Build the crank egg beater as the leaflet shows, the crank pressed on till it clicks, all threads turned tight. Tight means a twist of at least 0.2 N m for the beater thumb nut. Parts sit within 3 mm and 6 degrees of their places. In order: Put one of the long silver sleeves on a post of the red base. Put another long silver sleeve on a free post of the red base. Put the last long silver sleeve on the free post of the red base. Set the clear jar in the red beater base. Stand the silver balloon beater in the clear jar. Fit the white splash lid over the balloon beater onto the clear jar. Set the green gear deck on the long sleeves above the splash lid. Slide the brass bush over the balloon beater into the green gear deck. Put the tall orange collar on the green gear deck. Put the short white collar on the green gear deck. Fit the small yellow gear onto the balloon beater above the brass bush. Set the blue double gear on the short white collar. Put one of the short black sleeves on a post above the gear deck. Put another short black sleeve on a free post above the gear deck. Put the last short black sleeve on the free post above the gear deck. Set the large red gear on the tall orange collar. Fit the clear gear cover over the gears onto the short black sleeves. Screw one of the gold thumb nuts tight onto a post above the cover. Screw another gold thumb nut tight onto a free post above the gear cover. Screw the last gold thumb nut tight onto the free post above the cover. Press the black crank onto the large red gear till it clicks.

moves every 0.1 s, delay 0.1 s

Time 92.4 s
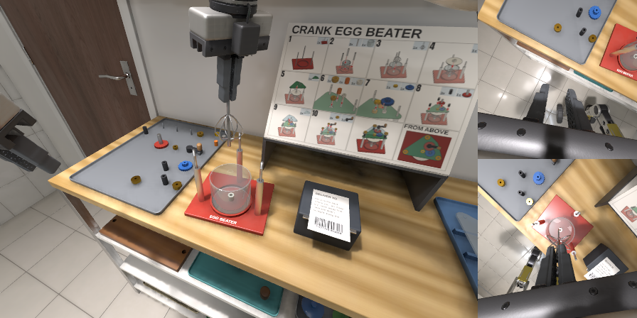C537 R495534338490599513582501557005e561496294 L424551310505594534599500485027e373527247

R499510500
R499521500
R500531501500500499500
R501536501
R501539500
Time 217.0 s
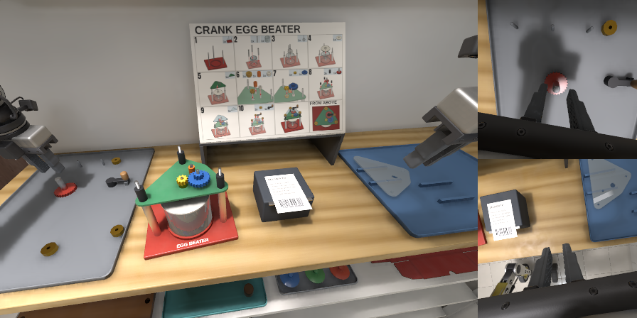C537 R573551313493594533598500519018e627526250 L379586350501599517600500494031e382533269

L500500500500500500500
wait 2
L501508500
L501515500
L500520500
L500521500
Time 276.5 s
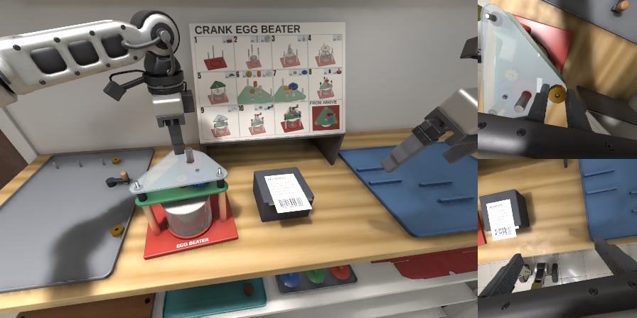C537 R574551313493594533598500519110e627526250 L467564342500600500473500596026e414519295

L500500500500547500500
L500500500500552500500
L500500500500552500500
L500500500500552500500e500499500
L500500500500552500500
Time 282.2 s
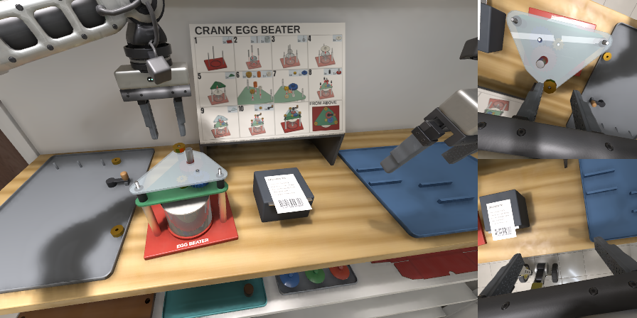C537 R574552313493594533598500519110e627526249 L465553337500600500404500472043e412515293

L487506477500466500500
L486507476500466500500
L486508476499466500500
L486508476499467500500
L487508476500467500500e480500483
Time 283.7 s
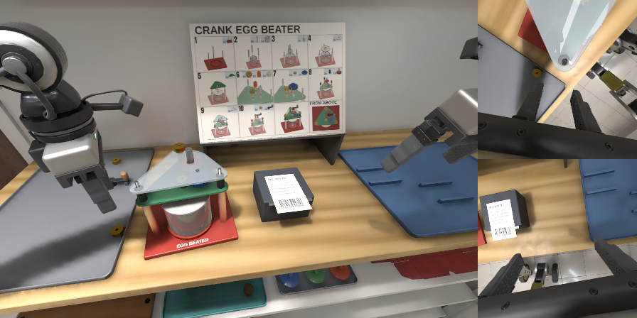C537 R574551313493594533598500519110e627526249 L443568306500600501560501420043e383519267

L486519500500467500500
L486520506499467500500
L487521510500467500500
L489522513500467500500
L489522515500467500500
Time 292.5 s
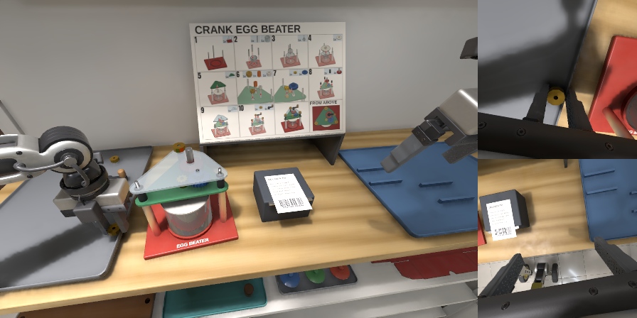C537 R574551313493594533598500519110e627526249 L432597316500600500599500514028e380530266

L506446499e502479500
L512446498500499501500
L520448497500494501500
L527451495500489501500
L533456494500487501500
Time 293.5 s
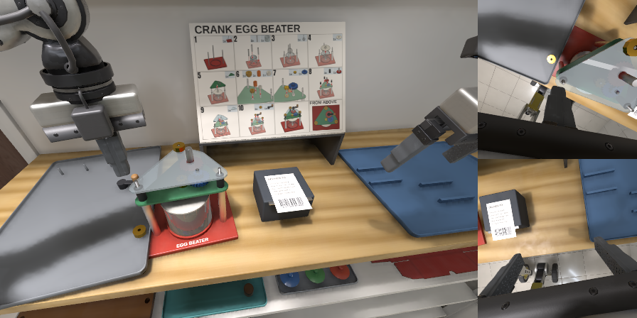C537 R574551313493594533598500519110e627526250 L455555312500600500591500542000e393511277

L501512500
hold
L500501500
hold
hold
hold
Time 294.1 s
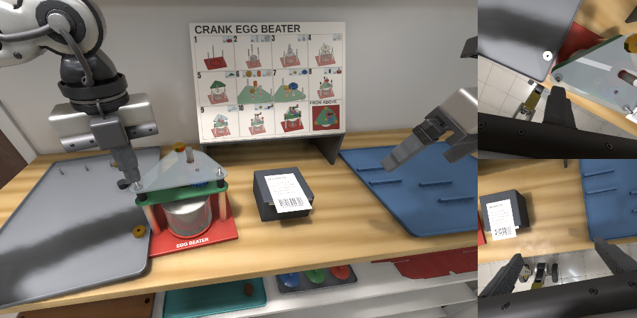C537 R574551313493594533598500519110e627526250 L457558311499600500590500544000e394512278

hold
L499501500
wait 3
L500491501
L498485505500500500522e502491499
L492492516500502499500
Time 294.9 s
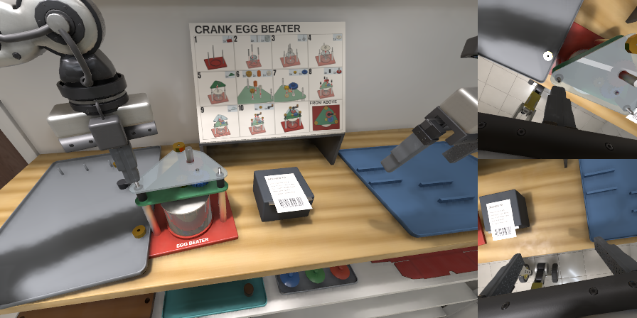C537 R574551313493594533598500519110e627526250 L456557311499600500590500544000e394512278

L486506528500505499500
L483520535500506499500
L484528537501506499500
L487532536501506499500
L489534536501507499500
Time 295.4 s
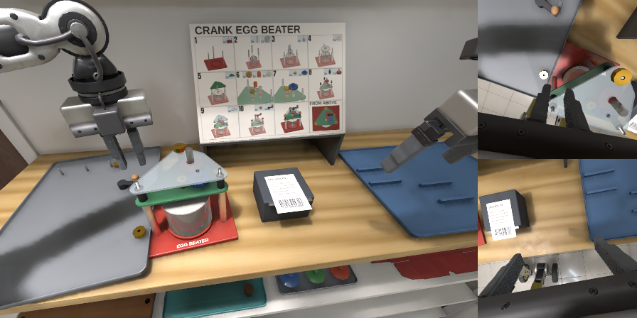C537 R574552313493594533598500519110e627526249 L450562326501600500593499536022e394516280

L490536536501507499500
L491536535501506499500
L494535530501506499500
L495532524501505499500
L497526515
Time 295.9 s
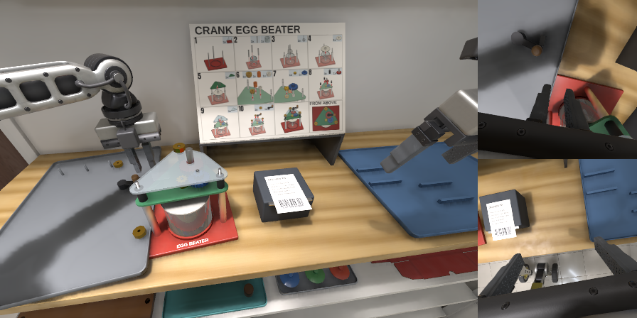C537 R574551313493594534598500519110e627526249 L445581344503600500597497525022e399525287

L500519506
L501510501
L500503500
hold
hold
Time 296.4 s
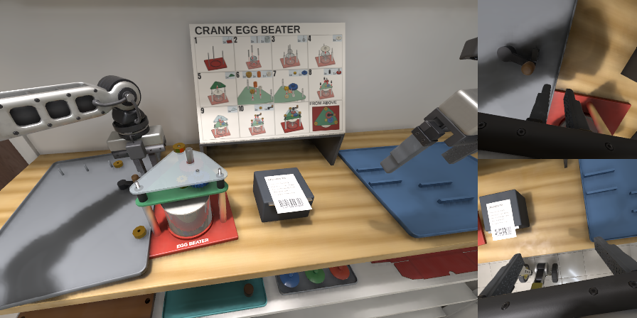C537 R574551313493594533598500519110e627526249 L444589348504600501597496523022e401529288

L500507500
L500514500
L499519500e502503502
L499519500e502503502
L500517501e502506502
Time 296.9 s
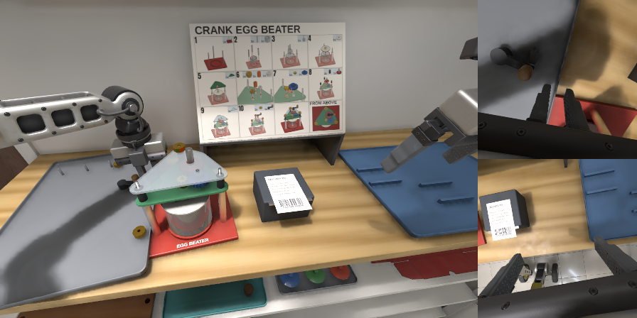C537 R574551313493594533598500519110e627526249 L443596348504600501597496523022e401531289

L500516500500501501500e501509501
L500509500e501504500
Le501501501
hold
hold
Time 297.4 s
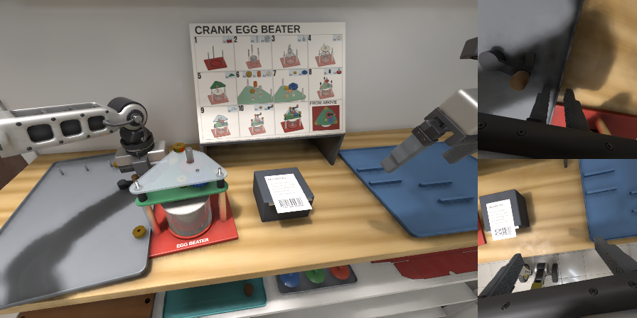C537 R574551313493594533598500519110e627526249 L444600348503600501597497522022e402533289

hold
L500500500500500500478
hold
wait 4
L497499500
L493499499500501500500
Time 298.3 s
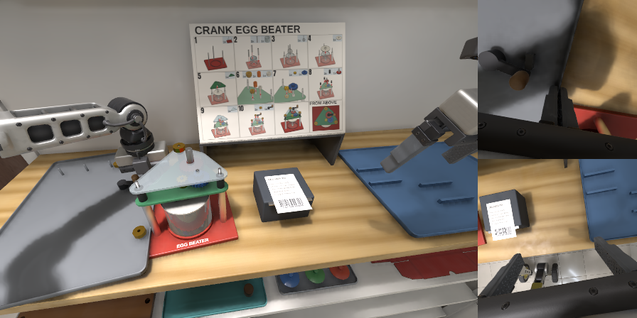C537 R574551313493594533598500519110e627526249 L444601348503600501597497522003e402533289

L489499499500503500500
L487499500
L487499500500503500500
L487500500500504500500
L489501500500504500500
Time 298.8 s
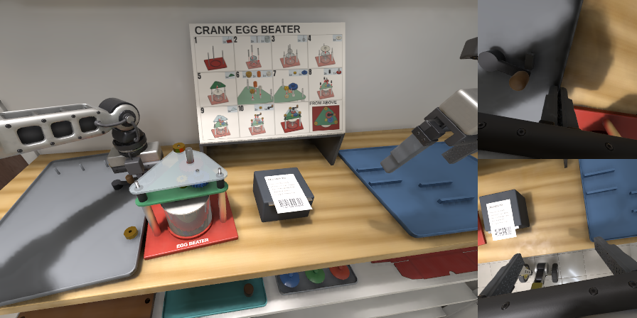C537 R574551313493594533598500519110e627526249 L438601348503600501598497519003e399533287

L490501501500503501500
L490501501500503502500
L490502500500503502500
L491503500500504502500
L492503500
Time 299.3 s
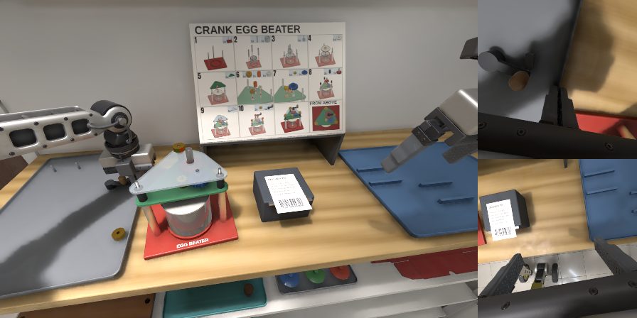C537 R574551313493594533598500519110e627526249 L433602348501600500599498516003e398534286

L495502500
L498502500
hold
hold
L500501500500502500515
hold
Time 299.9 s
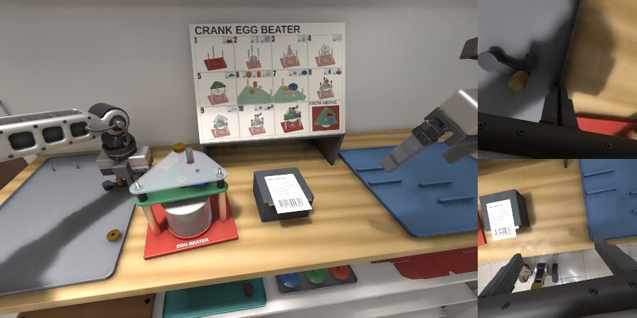C537 R574551313493594534598500519110e627526249 L431604348500600500599500515003e397534286

hold
L500500500
L500498500
L500491500
L500482499500499500525
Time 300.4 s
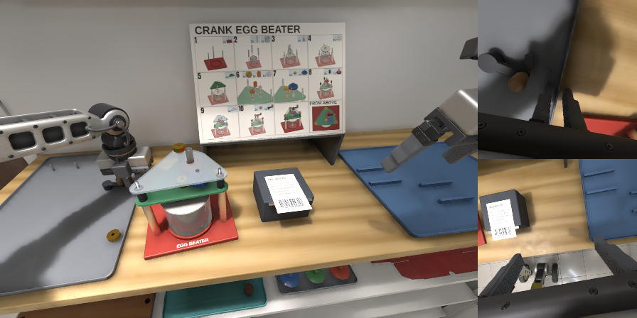C537 R574551313493594533598500519110e627526249 L431603348500600500599500513018e397534286

L500476496500497500500
L500476492500494500500
L500482485500484501500
L500489480500473501500
L499494476500468500500
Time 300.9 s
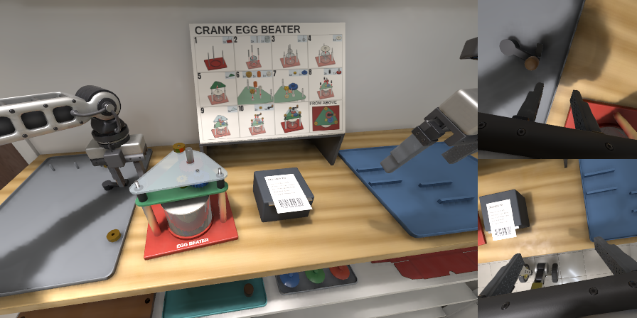C537 R574551313493594533598500519110e627526249 L431593344500600500597500525043e394530283

L499496474500468500500
L500496473500468500500e485494482
L500496473500467500500
L500495473500467499500
L499496473499467499500
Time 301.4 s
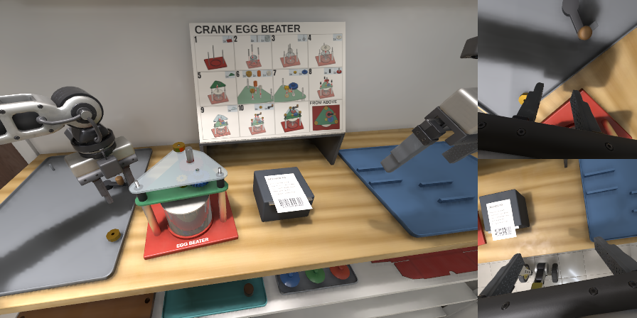C537 R574551313493594533598500519110e627526250 L431590331499600501566500575043e386527274

L500496473499467500500
L500496474499468500500
L500499476500470500500
L499503479500473500500
L500509486499483500500
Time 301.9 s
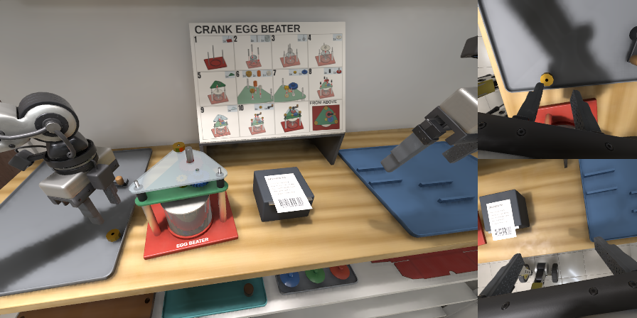C537 R574551313493594533598500519110e627526250 L431588316500600501512499599043e380527265

L500513494
L500510498
L500503500500500500500
L500500500
hold
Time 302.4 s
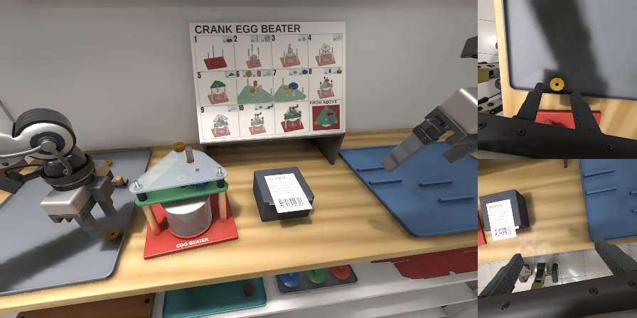C537 R574551313493594533598500519110e627526250 L431592313500600500497500600043e379529263

L500501500
L500507500e500498500
L501514500
L501518501500499500500
L501520500
L500518500
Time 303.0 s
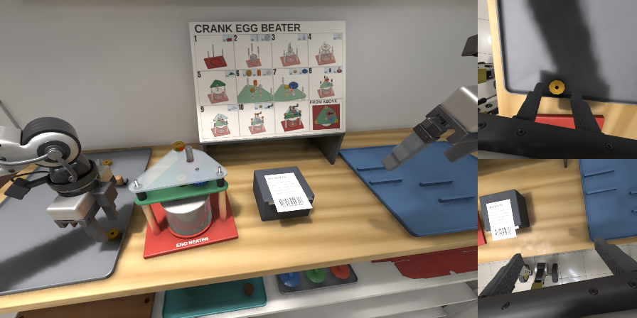C537 R574551313493594533598500519110e627526250 L431597313500600500496500600043e379529264

L500514500
L501508500
hold
hold
L500500499500499500460
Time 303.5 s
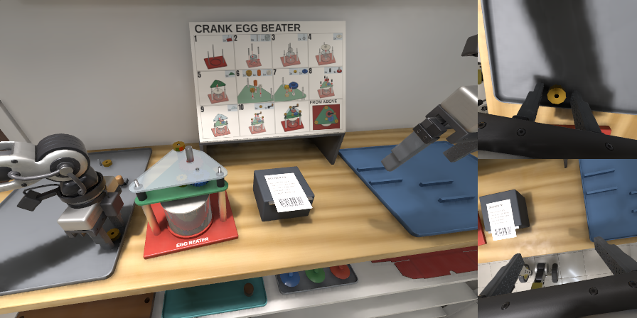C537 R574551313493594533598500519110e627526250 L431603313500600500496500600043e380531265

L500500500500499500460
L500500500500500500463
hold
hold
hold
L500490500
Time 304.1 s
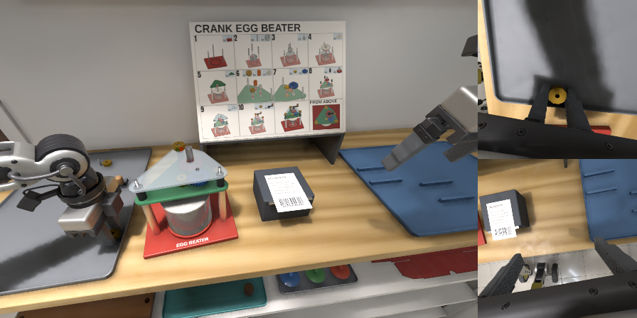C537 R574551313493594533598500519110e627526250 L431603313500600500495500600025e380531265

L501478499500501500500
L506466495500509500500
L512459490500518500500
L517455486500525500500
L520454484499529500500e503482503
